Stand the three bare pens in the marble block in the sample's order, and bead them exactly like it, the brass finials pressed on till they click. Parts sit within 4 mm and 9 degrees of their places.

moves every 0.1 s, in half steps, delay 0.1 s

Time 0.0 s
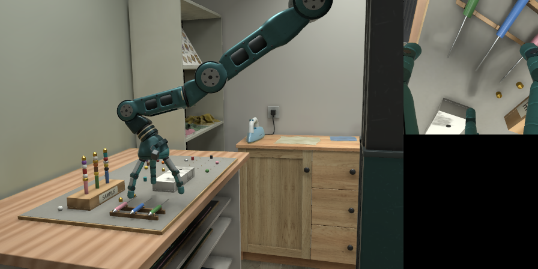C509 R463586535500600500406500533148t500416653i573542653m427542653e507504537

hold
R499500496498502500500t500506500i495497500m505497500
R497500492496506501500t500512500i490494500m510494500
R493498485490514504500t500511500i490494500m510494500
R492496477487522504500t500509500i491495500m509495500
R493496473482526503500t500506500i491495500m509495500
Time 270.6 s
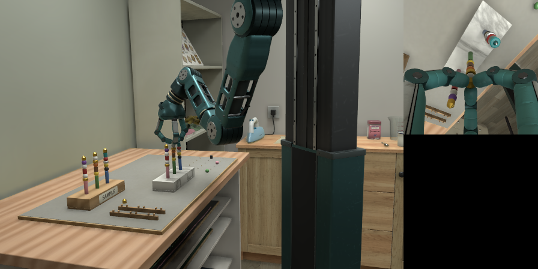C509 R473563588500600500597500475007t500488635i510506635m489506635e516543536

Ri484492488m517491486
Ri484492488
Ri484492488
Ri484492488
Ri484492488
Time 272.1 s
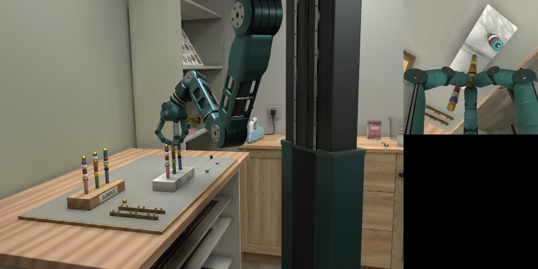C509 R472564589492600502596509475008t500487636i511506635m489506635e519544534

Rt500498500i502501500m498501500
Rt500496500i503502500m497502500
Rt500493500i506503500m494504500
Ri505503501m495503501
hold
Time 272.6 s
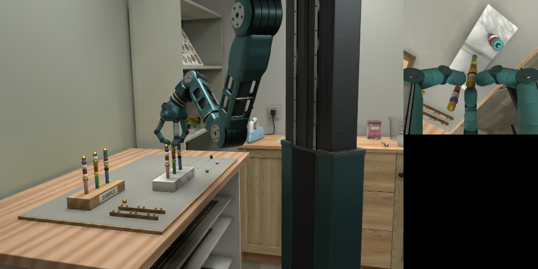C509 R472564589491600502596509475018t500482636i514508635m485509635e519544534

Ri502501501
R500500500
hold
hold
R500484500
R502470498
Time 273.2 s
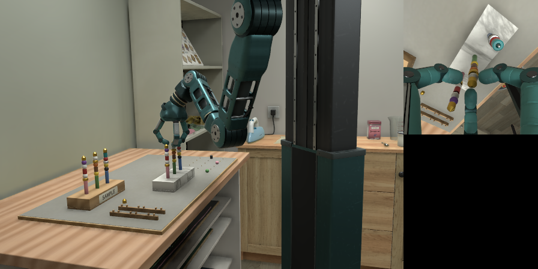C509 R472564589492600502596509475025t500479636i518510636m482510636e519544534

R506462487
R513464471
R520478442
R526498414500498500500
R522516403500492498500
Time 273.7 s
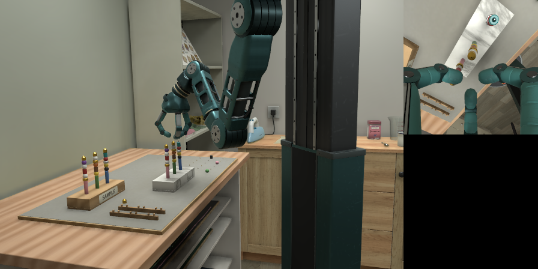C509 R476556580491600503596509475025t500479636i518510636m482510636e519545533

R512524405500484498500
R500530415500474498500
R491534426499466496500
R483534438499464496500
R476532445500464498500
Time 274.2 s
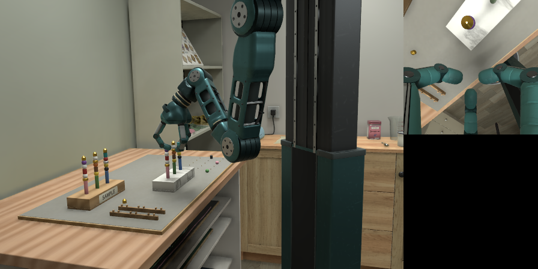C509 R477564557493600502600507496025t500479636i518510636m482510636e526551515

R469532453500466498500
R466534457500464498500
R463534462500464498500
R458532469500466498500
R455532473500464498500
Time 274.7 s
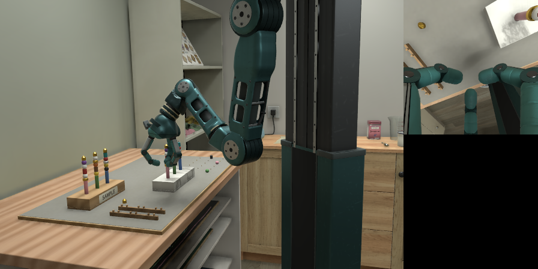C509 R468572545495600500596504529025t500479636i518510636m482510636e527552510

R451532476500464498500
R448532479500464498500
R446532483502466498500
R443534488502466498500
R437534491500464498500
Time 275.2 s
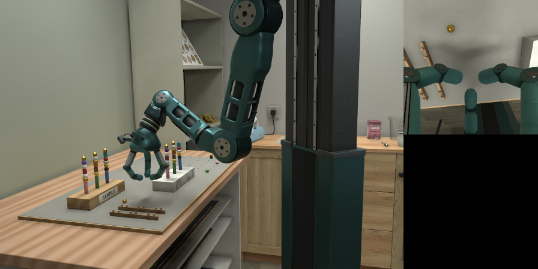C509 R454581539498600500581501558025t500479636i518510636m482510636e519550513

R434536493500466498500
R437538497500470500500
R451532500500480500500
R468524502
R484514501500498502500
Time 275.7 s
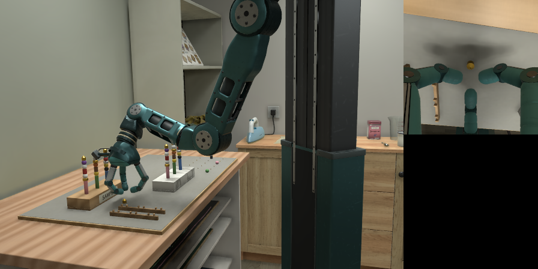C509 R439591538501600500564500577025t500479636i518511636m482510636e507546518

hold
hold
hold
R500510502
R500522502
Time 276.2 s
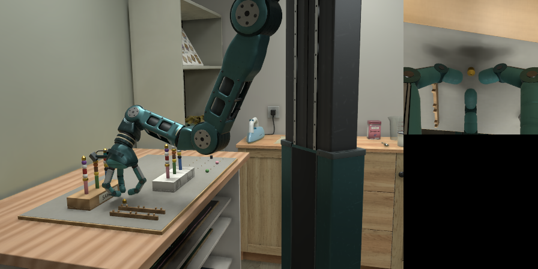C509 R438592538500600500564500577025t500479636i518511636m482510636e505545519

R500528500
R500528500
R502522500
R502514500
R500508500
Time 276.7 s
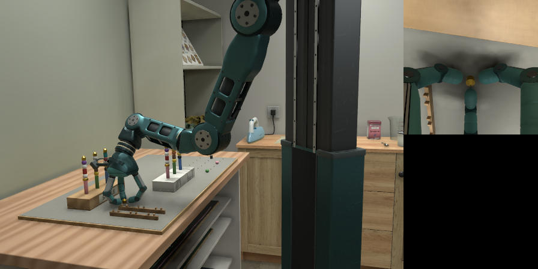C509 R438599539500600500564500577025t500479636i518511636m482510636e506545519

hold
hold
Rt500503500i498499500m502499500
Rt500505500i496498500m504498500
hold
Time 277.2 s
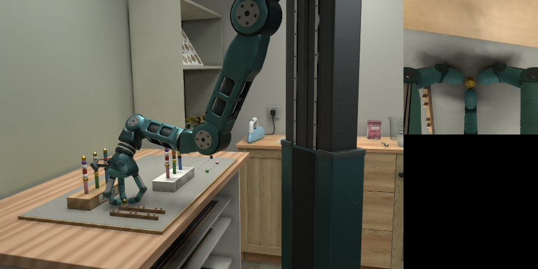C509 R438599539500600500564500577024t500480636i518510636m482510636e506545519

Rt500504500i496498500m504498500
Rt500503501i496498501m504498501
Rt500503501i496498501m504498501
Rt500504500i496498500m504498500
Rt500504500i495497500m504497500
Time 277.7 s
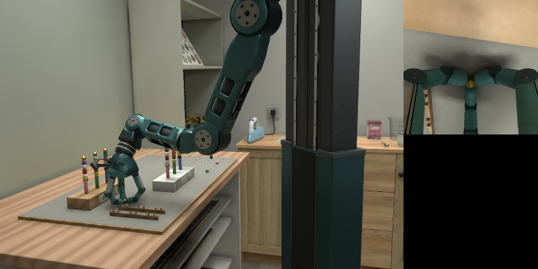C509 R438599539499600500564500577012t500486637i512507637m488507637e506545519

Rt500500499i499500499m501500499
Rt500502498i496498497m504497497
Rt500505496i492495494m508495494
Rt500507495i490494492m510494492
Ri491495493m509495493
hold
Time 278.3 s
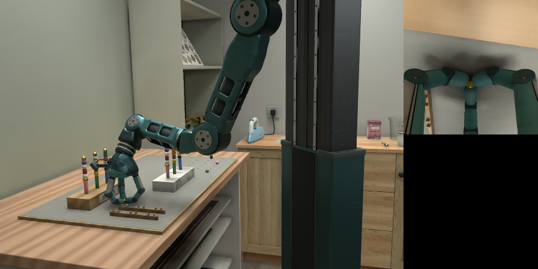C509 R438599539500600500564500577008t500488635i510506635m489506635e506545519

Ri491495494m509495494
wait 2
R500492500t500510494i487492490m513492490
R502484500t500512492i484491487m516491487
R510472498500504500500t500512491i484490486m516490486
R522462496500508500500
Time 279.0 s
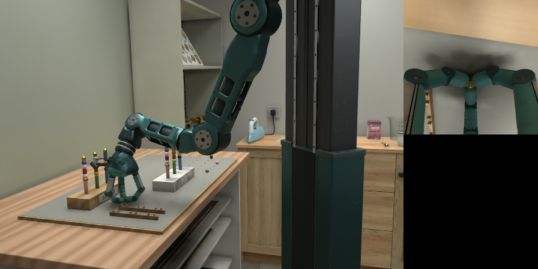C509 R438597539500600500564500577007t500488635i510506636m490506636e506545519

R548452494500514500500
R572444494500520500500
R587440501500528498500
R589438511500532498500
R579440523500536498500
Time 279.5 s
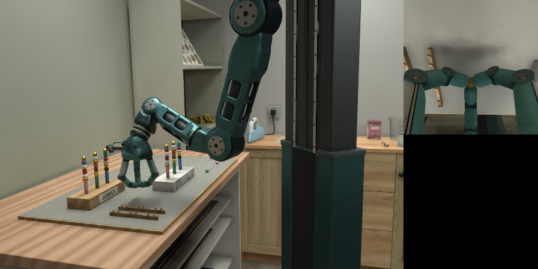C509 R452584538499600500575500566007t500488635i510506635m490506635e517549514

R564444532500536498500
R552448542500538498500
R543450551500538498500
R533454561502538498500
R524456569502538500500
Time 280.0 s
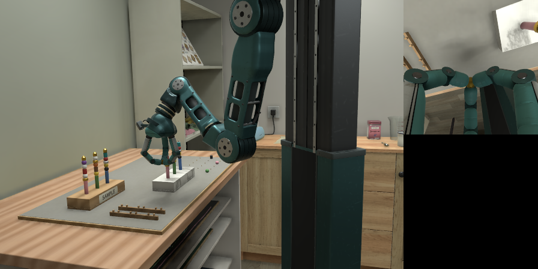C509 R469569547499600500593501538007t500488635i510506635m490506635e522550515

R516460580500536500500
R511462589500534498500
R505466599500530498500
R500472606502526500500
R500478608502522500500
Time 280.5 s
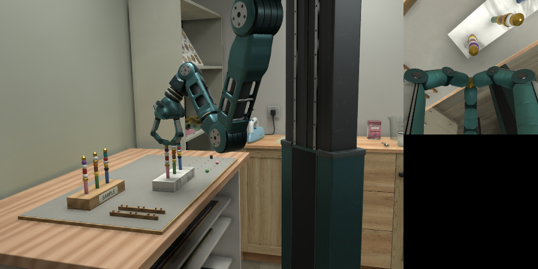C509 R473559569500600499600500506007t500488635i510506635m490506635e517546529

R502486607502520500500
R508494606502518500500
R515502597502516500500
R519506572502514500500
R516508546502510502500
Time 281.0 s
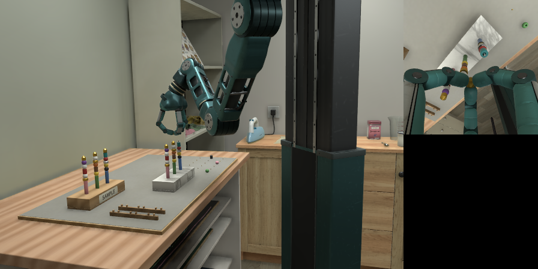C509 R475556597500600499599500488007t500488635i510506635m490506635e515537546

R510506521
hold
hold
hold
hold
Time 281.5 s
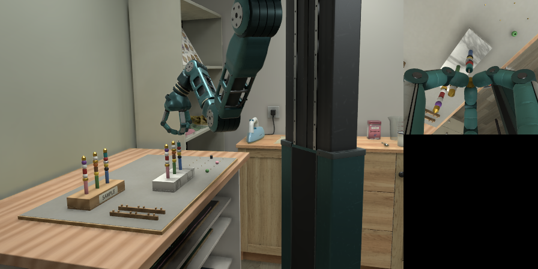C509 R477557603500600500599500483007t500488635i510506635m490506635e516535549

R500510498
R498518498
R498524498
R498524498
R500520498
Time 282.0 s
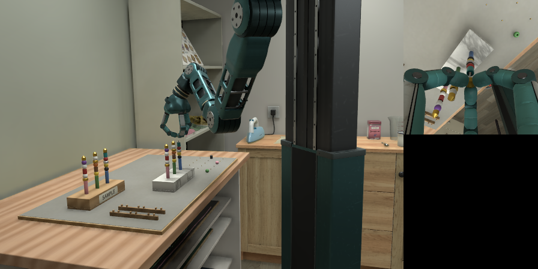C509 R477560603500600500599500483007t500488635i510506635m490506635e516536547

R500512500
R500506500
hold
hold
R502500498
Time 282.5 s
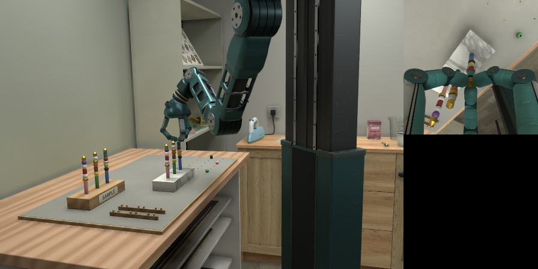C509 R477563603500600500599500483007t500488635i510506635m490506635e517537546

R506502497
R506506497
R504508499
R502510500
R500514500
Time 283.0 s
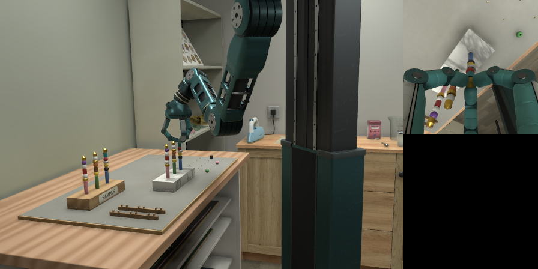C509 R478564603499600501599501483007t500488635i510506635m490506635e517538546

R500516498
hold
R500508500
R500500500
hold
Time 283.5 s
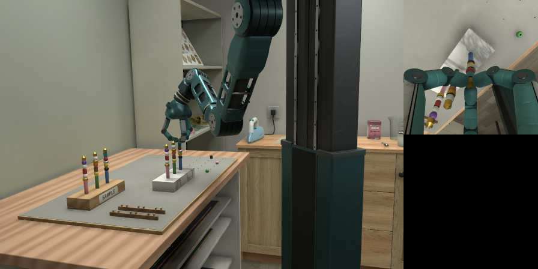C509 R478564602499600501599501483007t500488635i510506635m489506635e517538545

R498500500
hold
hold
hold
R500498500
R500494500
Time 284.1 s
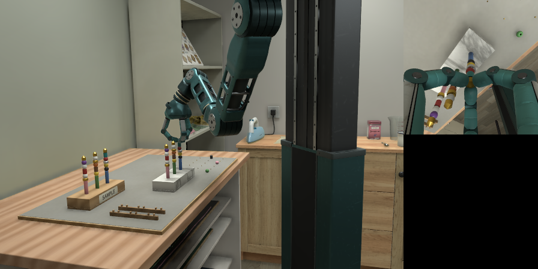C509 R478564602500600500599500483007t500488635i510506635m490506635e517538546

R500492500
R500492500
hold
hold
hold
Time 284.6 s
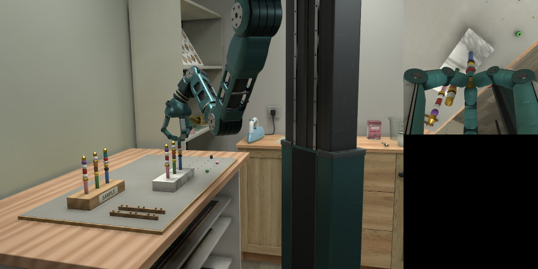C509 R478563602500600500599500483007t500488635i510506635m490506635e517537546

R500502500502500510500
R498504502503500518500
R500506500
R498506500501500506500t500509494i488492490m513492490
Rt500503498i495497497m505497497
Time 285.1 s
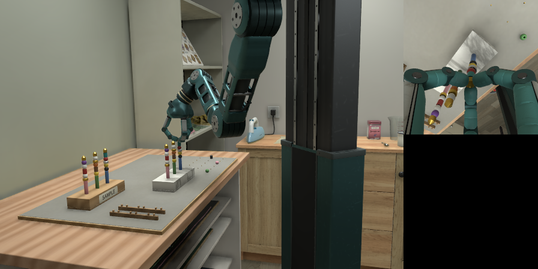C509 R477563603492600502598508483007t500488635i510506635m490506635e519539544

Rt500499500i501500500m499500500
hold
Rt500498499i502501500m498501500
R502502500t500498499i502501500m498501500
Rt500494500i505503500m495503500
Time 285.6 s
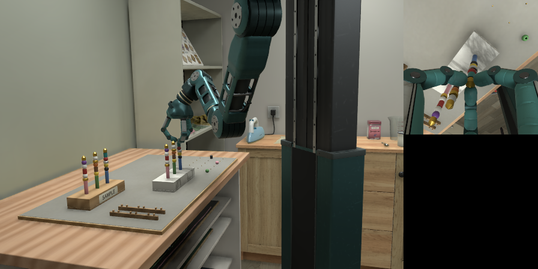C509 R477564603491600502598509483012t500485636i512507636m488507636e520539544

Rt500494500i506504500m494503500
Rt500495501m495503501
Ri503502501
hold
hold
R500488500
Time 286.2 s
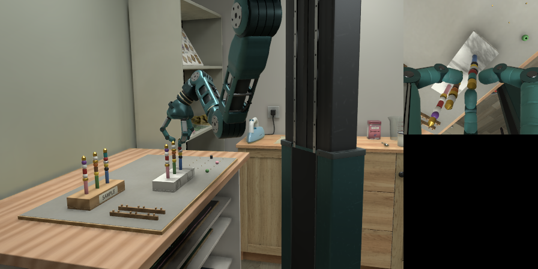C509 R477564603491600502598509483026t500479636i518511636m482511636e520539544

R500474500
R498452498
R495434497
R483428493
R474436488
